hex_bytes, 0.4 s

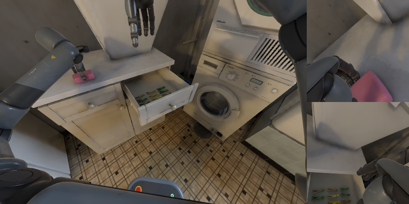R -46 102 392, 0 100 0, 12 0 99, 96, tips 17 -13 122, 29 106 124, 6 107 125, -18 107 121. L -397 318 506, -1 100 -1, 51 -1 -86, 48, tips 17 -10 124, 26 -76 125, 6 -73 125, -15 -69 122. Camera 522, 0 74 68, 100 0 0

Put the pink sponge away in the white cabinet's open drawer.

7FE80180080080080100080080080080080080080080080080080080081F572808800800801A91800800800800800800800800800800800800
